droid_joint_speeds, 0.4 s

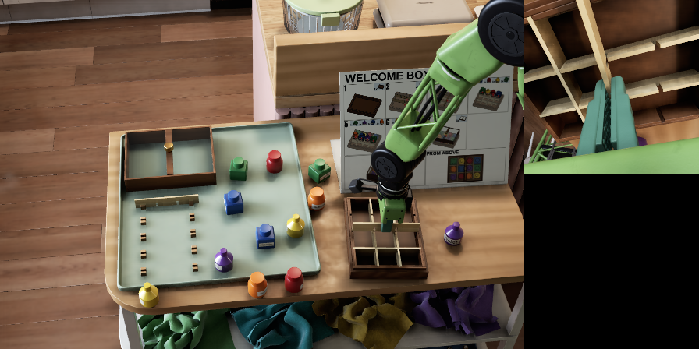R joints 11 32 130 0 17 -39, 638 -107 40, 0 0 -100, 47 -88 0, 3. Torso joints 629. Base. Camera 333 1046 1436, 33 -61 -72, -88 -48 0

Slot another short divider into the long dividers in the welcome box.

[0.00, 0.01, 0.00, 0.00, -0.01, 0.00, 1.00, 0.000, 0.000, 0.000, 0.000]
